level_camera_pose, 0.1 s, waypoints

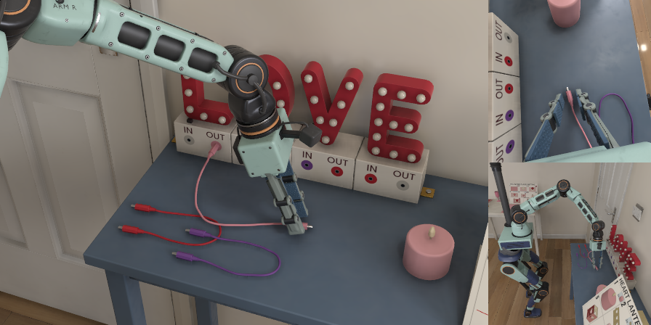R 63 786 845, 30 95 -6, -21 0 -98, 30. Camera 817, -2 62 78, 100 3 0
R516697461530595494479500402030

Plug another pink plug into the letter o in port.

R516698461529595493480500402030
